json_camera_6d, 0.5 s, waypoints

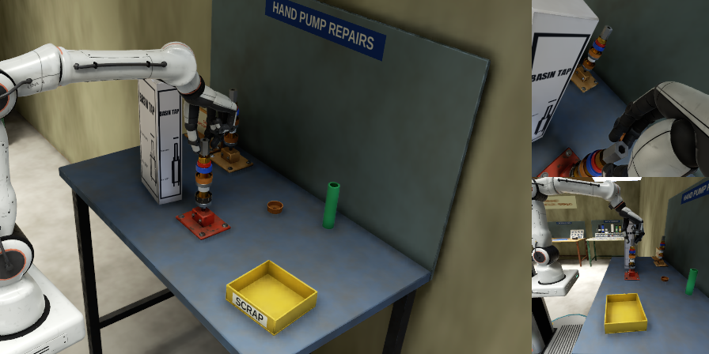R -162 -90 1573, -8 86 50, 57 -37 73, 32, tips 22 39 177, 34 93 178, 8 92 178, -14 57 93, -30 55 85. Camera 981, 7 -86 -50
{"arm": {"position": [-0.162, -0.090, 1.573], "rotation": [-0.819, -0.345, 0.458, 0.568, -0.374, 0.733], "gripper": 0.032, "thumb": [0.022, 0.039, 0.177], "index": [0.034, 0.093, 0.178], "middle": [0.008, 0.092, 0.178], "ring": [-0.014, 0.057, 0.093], "little": [-0.030, 0.055, 0.085]}}

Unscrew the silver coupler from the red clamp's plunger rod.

{"arm": {"position": [-0.162, -0.091, 1.575], "rotation": [-0.396, -0.486, 0.780, 0.916, -0.145, 0.374], "gripper": 0.032, "thumb": [0.022, 0.039, 0.177], "index": [0.034, 0.093, 0.178], "middle": [0.009, 0.093, 0.178], "ring": [-0.014, 0.057, 0.094], "little": [-0.030, 0.055, 0.084]}}
